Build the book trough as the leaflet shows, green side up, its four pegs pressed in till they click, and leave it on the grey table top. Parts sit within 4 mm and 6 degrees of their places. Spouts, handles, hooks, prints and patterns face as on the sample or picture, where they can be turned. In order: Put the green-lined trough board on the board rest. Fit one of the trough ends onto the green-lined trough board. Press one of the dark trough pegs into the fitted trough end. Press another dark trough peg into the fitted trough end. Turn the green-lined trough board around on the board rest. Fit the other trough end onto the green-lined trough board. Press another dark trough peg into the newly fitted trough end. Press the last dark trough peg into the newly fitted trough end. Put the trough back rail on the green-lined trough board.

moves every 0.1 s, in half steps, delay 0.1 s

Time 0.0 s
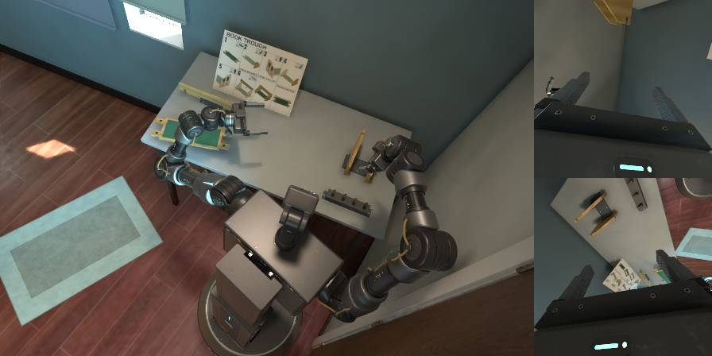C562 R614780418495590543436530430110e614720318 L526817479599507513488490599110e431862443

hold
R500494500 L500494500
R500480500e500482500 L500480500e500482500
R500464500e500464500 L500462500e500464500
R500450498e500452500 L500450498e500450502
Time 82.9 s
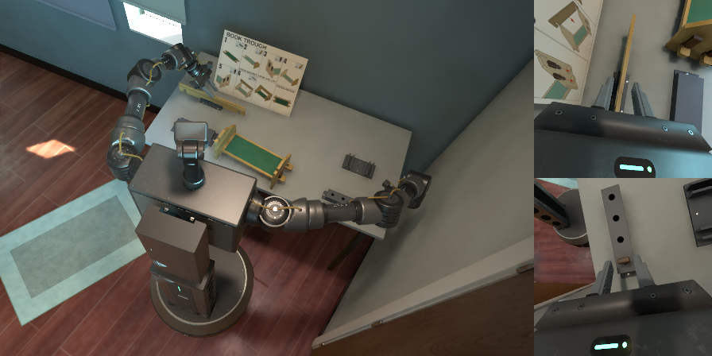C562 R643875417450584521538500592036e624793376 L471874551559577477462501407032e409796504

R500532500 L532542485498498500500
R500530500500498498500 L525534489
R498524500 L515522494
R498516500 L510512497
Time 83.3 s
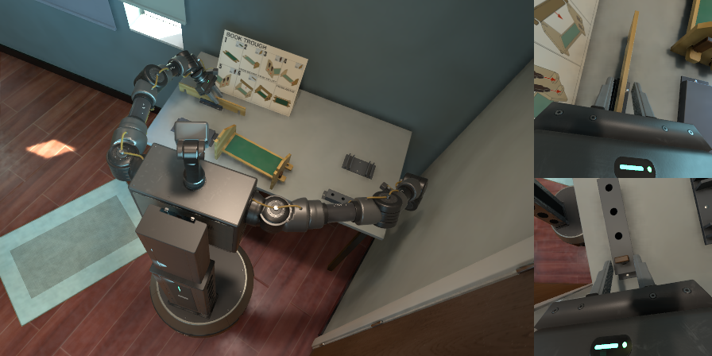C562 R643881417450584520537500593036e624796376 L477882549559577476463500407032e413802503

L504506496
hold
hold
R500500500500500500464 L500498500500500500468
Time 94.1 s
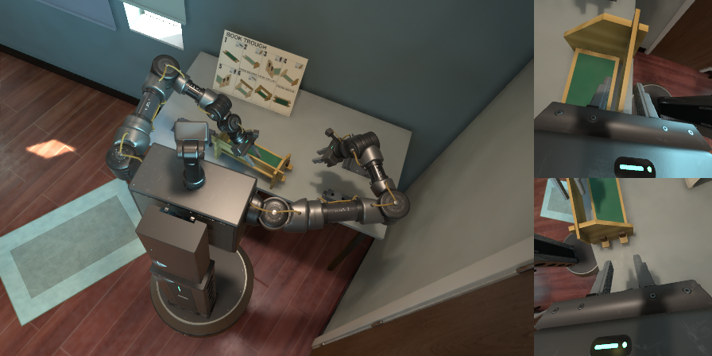C562 R580842452454585526549500587036e624783373 L521863456556577468451500413040e428786501

L492490503
L483478510
L468456519
L455436525
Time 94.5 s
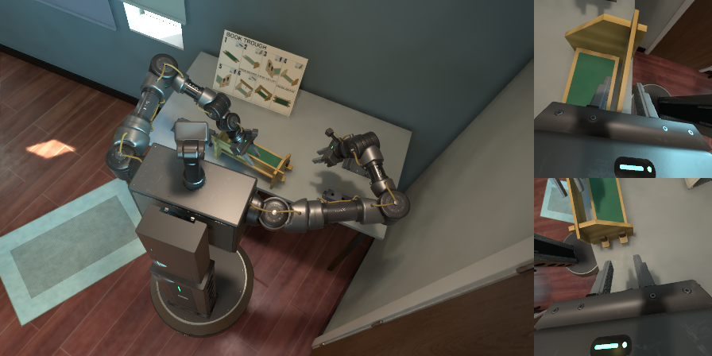C562 R580842452454585526549500587036e624783373 L519861456556577468451500413040e426785501

L446422530
L446420530
L449422528e428436492
L453426527
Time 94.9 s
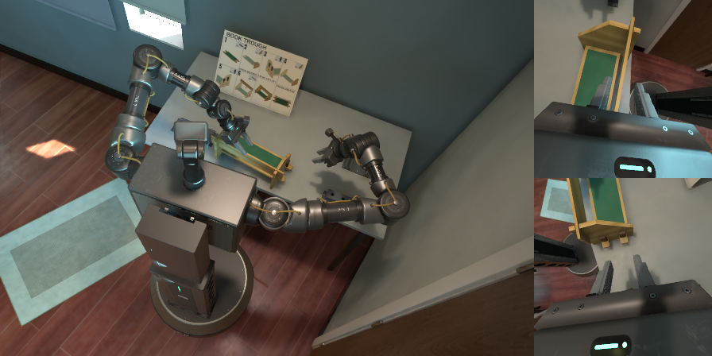C562 R580842452454585526549500587036e624783373 L509847462556577469451500413040e413775502

L464442520
L476462513
L487482507
hold
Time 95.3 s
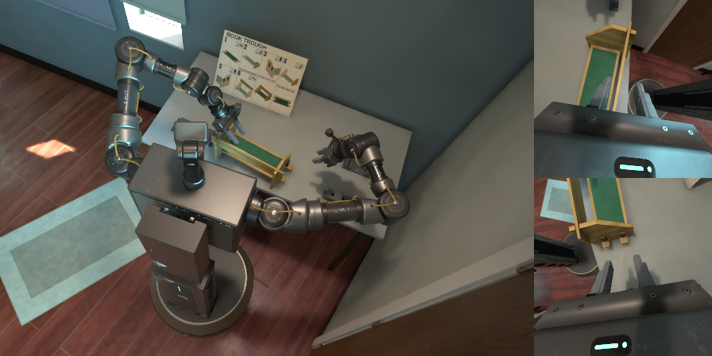C562 R580842452454585526549499587036e624783373 L501835466556577469451500413040e403766499

hold
R500500500
hold
hold
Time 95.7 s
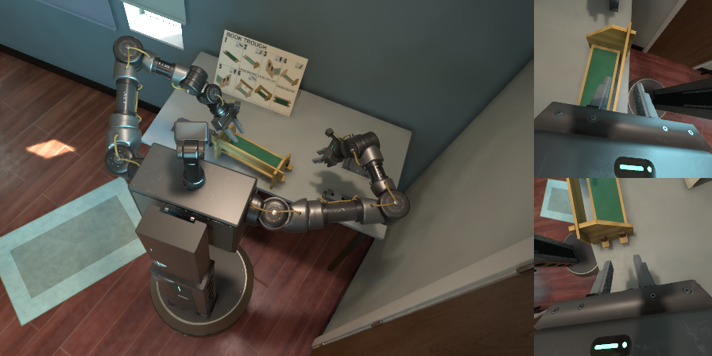C562 R580842452454585526549500587036e624783373 L501834466556577468451500413040e402765499

hold
hold
hold
hold
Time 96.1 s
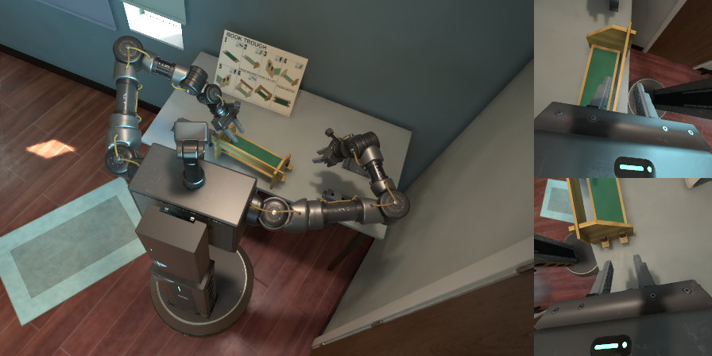C562 R580842452454585526549500587036e624783373 L501834466556577468451500413040e402765499

hold
hold
hold
hold
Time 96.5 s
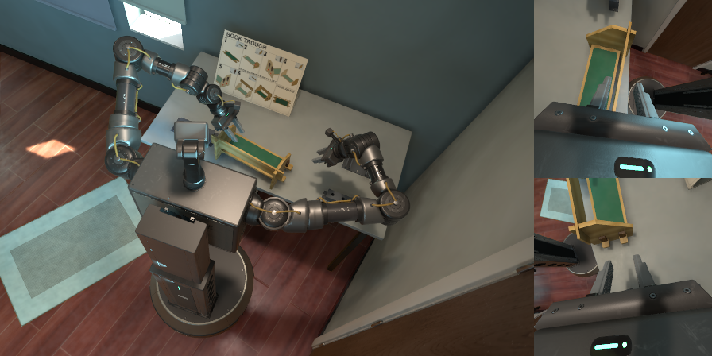C562 R580842452454585526549500587036e624783373 L501834466556577468451500413040e402765499

done
